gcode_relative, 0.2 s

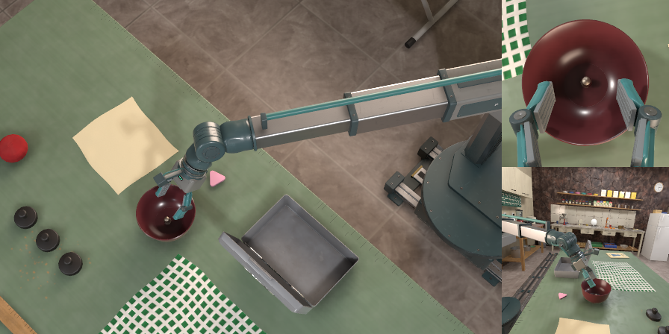R 898 -512 103, 59 -9 -80, -15 -99 0, 64. Camera 1193 124 1877, -26 -29 -92, -70 72 -3

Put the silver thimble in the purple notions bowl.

G91 G1 X-16.7 Y3.1 Z34.4 A-0.6 B-4.7 C0.0 S87.2
